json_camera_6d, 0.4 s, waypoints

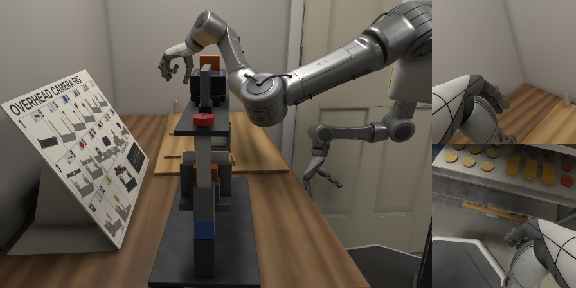R 426 191 1339, 52 85 -7, -81 52 28, 104, tips 9 -10 133, 25 112 135, 7 113 135, -11 113 131. L -133 -228 1186, -8 78 63, 95 25 -19, 45, tips 14 -20 134, 26 -82 136, 7 -82 136, -11 -44 71. Base. Camera 1177, 0 -94 -33
{"right": {"position": [0.426, 0.191, 1.339], "rotation": [-0.273, 0.088, -0.958, -0.811, 0.515, 0.278], "gripper": 0.104, "thumb": [0.009, -0.010, 0.133], "index": [0.025, 0.112, 0.135], "middle": [0.007, 0.113, 0.135], "ring": [-0.011, 0.113, 0.131]}, "left": {"position": [-0.133, -0.228, 1.186], "rotation": [0.309, -0.578, 0.756, 0.948, 0.254, -0.193], "gripper": 0.045, "thumb": [0.014, -0.020, 0.134], "index": [0.026, -0.082, 0.136], "middle": [0.007, -0.082, 0.136], "ring": [-0.011, -0.044, 0.071]}, "base": [0.000, 0.000, 0.000]}

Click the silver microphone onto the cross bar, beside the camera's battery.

{"right": {"position": [0.426, 0.191, 1.339], "rotation": [-0.273, 0.087, -0.958, -0.811, 0.515, 0.278], "gripper": 0.104, "thumb": [0.009, -0.010, 0.133], "index": [0.025, 0.112, 0.135], "middle": [0.007, 0.113, 0.135], "ring": [-0.011, 0.113, 0.131]}, "left": {"position": [-0.156, -0.227, 1.336], "rotation": [0.156, -0.662, 0.733, 0.988, 0.120, -0.101], "gripper": 0.045, "thumb": [0.014, -0.020, 0.134], "index": [0.026, -0.082, 0.136], "middle": [0.007, -0.082, 0.135], "ring": [-0.011, -0.044, 0.071]}, "base": [0.000, 0.000, 0.000]}
